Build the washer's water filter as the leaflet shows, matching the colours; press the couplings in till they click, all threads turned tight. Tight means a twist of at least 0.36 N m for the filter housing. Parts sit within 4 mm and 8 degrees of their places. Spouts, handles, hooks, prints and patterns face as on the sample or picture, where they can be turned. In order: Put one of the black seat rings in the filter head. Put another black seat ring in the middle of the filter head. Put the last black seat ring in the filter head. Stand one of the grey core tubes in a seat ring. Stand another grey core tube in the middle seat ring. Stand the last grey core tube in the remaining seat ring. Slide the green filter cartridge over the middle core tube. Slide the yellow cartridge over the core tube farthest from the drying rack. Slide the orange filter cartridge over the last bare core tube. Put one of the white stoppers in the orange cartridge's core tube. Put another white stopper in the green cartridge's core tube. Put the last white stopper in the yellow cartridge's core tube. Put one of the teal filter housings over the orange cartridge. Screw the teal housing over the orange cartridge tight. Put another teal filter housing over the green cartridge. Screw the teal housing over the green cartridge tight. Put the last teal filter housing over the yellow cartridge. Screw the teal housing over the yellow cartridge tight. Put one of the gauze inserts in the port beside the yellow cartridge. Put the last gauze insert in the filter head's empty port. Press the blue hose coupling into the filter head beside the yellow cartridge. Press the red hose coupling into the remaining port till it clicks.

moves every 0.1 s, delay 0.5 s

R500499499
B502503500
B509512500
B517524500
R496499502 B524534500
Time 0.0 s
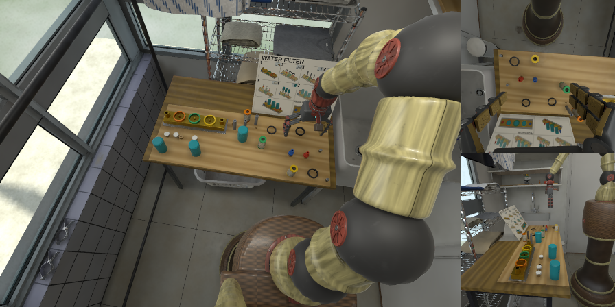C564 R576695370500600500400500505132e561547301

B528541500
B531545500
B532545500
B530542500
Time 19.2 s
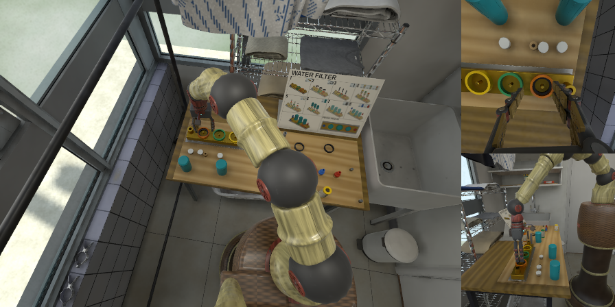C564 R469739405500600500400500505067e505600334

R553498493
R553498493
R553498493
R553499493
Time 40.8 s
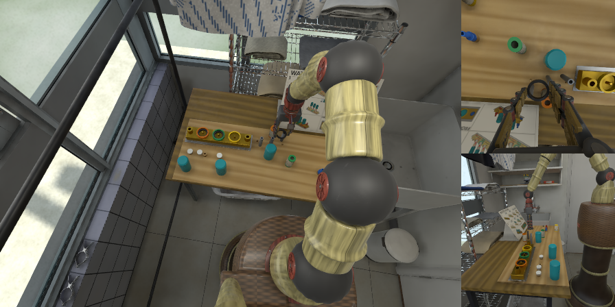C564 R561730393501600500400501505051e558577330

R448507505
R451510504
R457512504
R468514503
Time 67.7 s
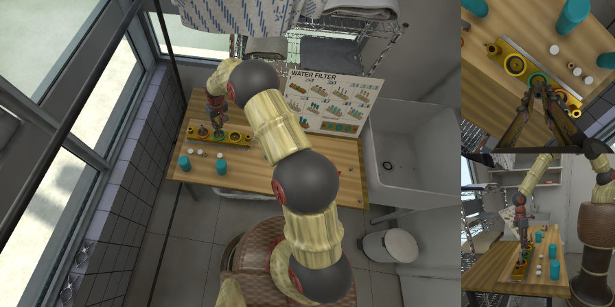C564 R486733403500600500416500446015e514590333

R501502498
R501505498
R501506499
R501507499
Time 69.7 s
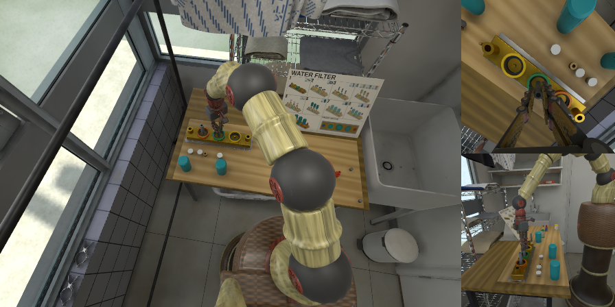C564 R486738403500600500416500446016e513594334

hold
R501494499
R501487499500500500505
R501479499
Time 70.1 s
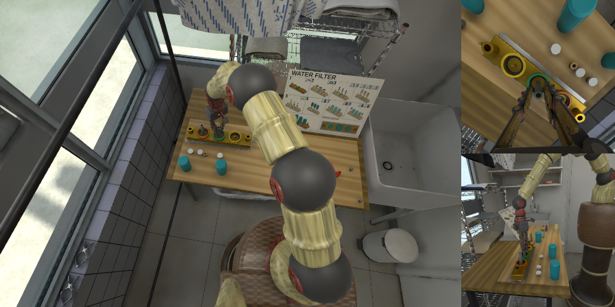C564 R486738403500600500416500446027e514593334

R503474498
R512473497500501500500
R524478495500503500500
R537484494500506500500
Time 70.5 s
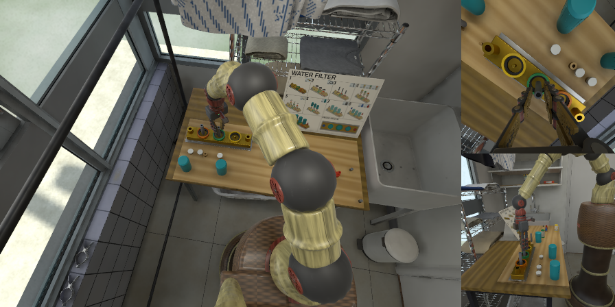C564 R486737403500600500416500446027e514593334

R546488493500508500500
R550492491500509500500
R551495491500510500500
R551497491499510500500
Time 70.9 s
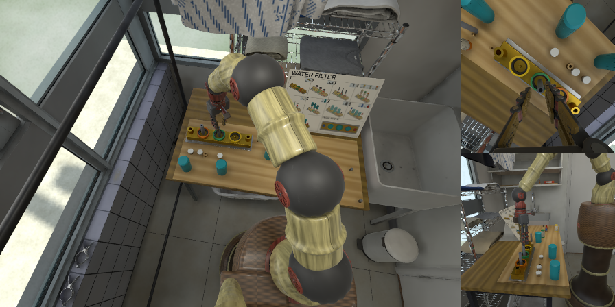C564 R489727402500600500415500447032e516585331

R551498491499509499500
R551500491500509499500
R551501491500510500500
R550504491500510500500
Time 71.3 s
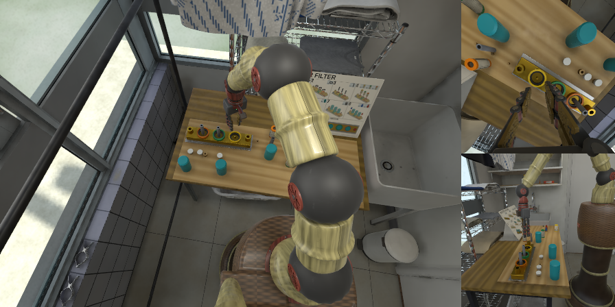C564 R509723399500600501409500458032e526578329

R549508492500509499500
R543512493500507499500
R536516493500506499500
R524519495500504499500
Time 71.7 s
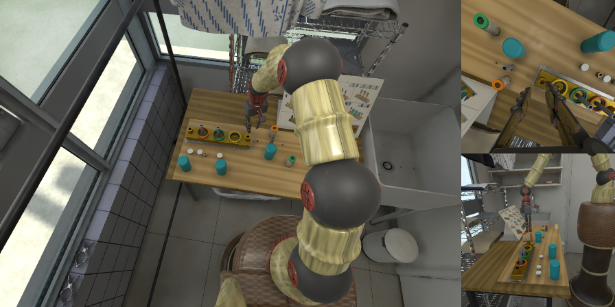C564 R531723396500600501404500472032e538574328

R514519497500502500500
R506514498
R502508499
hold
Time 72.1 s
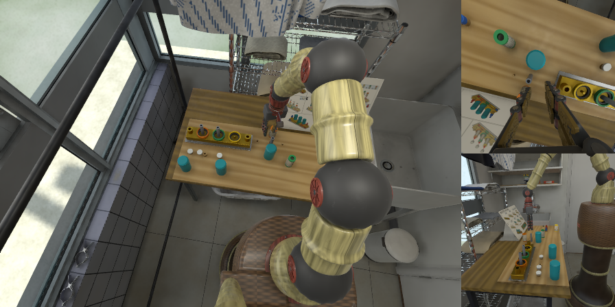C564 R550728393499600500401499484032e549575329

R500499498
hold
hold
R501503499
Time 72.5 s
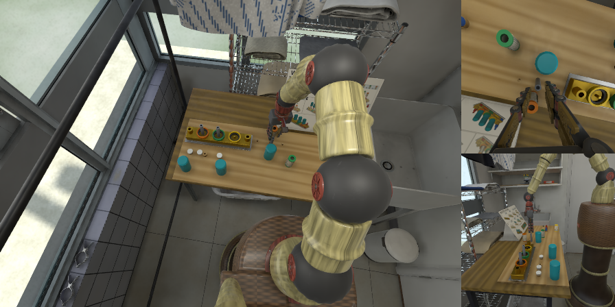C564 R555736392499600500401499487032e553580331

R502508499
R502512499
R501514500
R501513499
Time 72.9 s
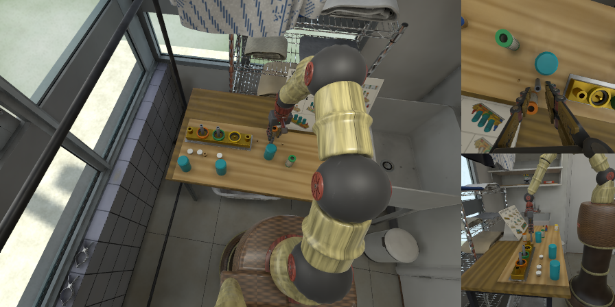C564 R555736392500600500401500487032e553581332

R501509499500500500468
R501505498
hold
hold
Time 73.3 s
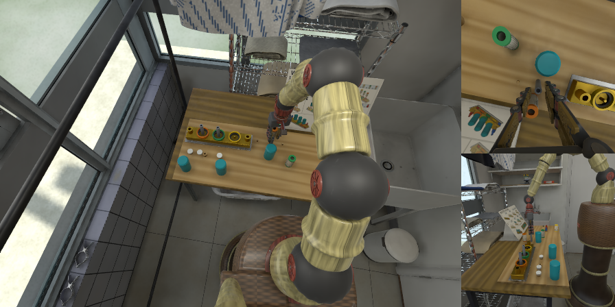C564 R555741392500600500401500487032e553584333

hold
hold
hold
hold
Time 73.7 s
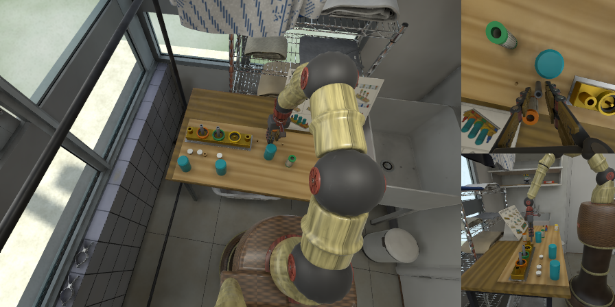C564 R555745392500600500401500487032e553587335

hold
R500493499
R500486499
R497475500
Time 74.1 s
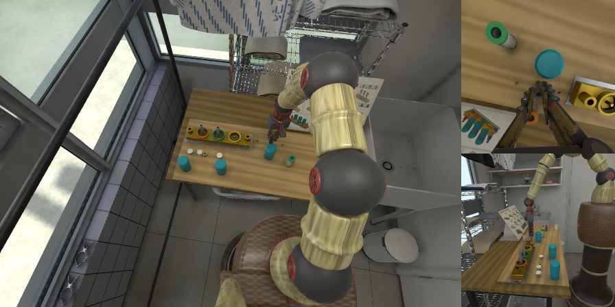C564 R555745392500600500401500487016e553587335

R491468500
R478465503
R465469503
R455476506
